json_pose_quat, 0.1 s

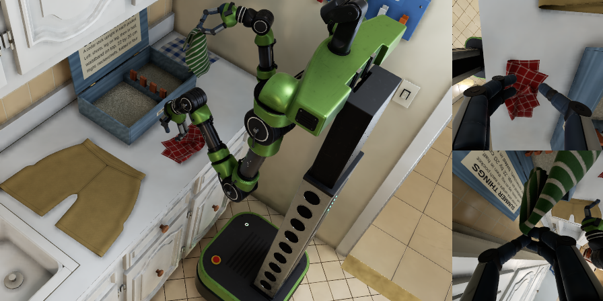R 573 -79 441, 60 66 -46, -76 29 -58, 0, tips 0 -3 142, 12 7 145, -12 2 143. L 459 179 134, -2 0 -100, 100 7 -2, 35, tips 0 26 146, 12 -26 147, -12 -26 147. Base. Camera -259 1169 1539, 28 -58 -77, -79 -59 15
{"right": {"position": [0.573, -0.079, 0.441], "rotation": [0.518, -0.595, 0.613, 0.033], "gripper": 0.000, "thumb": [0.000, -0.003, 0.142], "index": [0.012, 0.007, 0.145], "middle": [-0.012, 0.002, 0.143]}, "left": {"position": [0.459, 0.179, 0.134], "rotation": [0.008, -0.683, -0.730, 0.007], "gripper": 0.035, "thumb": [0.000, 0.026, 0.146], "index": [0.012, -0.026, 0.147], "middle": [-0.012, -0.026, 0.147]}, "base": [0.000, 0.000, 0.000]}

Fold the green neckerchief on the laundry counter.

{"right": {"position": [0.563, -0.062, 0.467], "rotation": [0.575, -0.579, 0.572, 0.084], "thumb": [0.000, 0.009, 0.135], "index": [0.012, -0.006, 0.140], "middle": [-0.012, -0.005, 0.139]}, "left": {"middle": [-0.012, -0.025, 0.147]}}
